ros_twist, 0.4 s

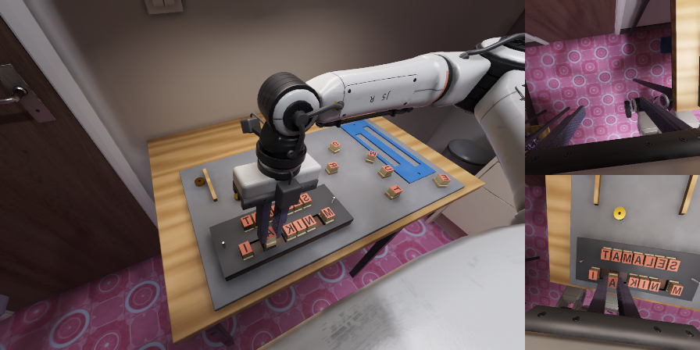R 319 -131 78, -9 11 -99, -2 -99 -11, 20. L 350 330 140, 0 0 -100, 0 -100 0, 128. Base. Head -25 47. Camera 142 -34 461, 62 -29 -73, -42 -91 0

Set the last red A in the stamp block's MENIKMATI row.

right_twist: {linear: {x: 0.002, y: -0.001, z: -0.027}, angular: {x: -0.01, y: -0.02, z: 0.00}}
right_gripper: {position: 0.000}
left_twist: {linear: {x: 0.000, y: 0.000, z: 0.000}, angular: {x: 0.00, y: 0.00, z: 0.00}}
left_gripper: {position: 0.128}
cmd_vel: {linear: {x: 0.000, y: 0.000}, angular: {z: 0.000}}
head: {pan: 0.00, tilt: 0.00}
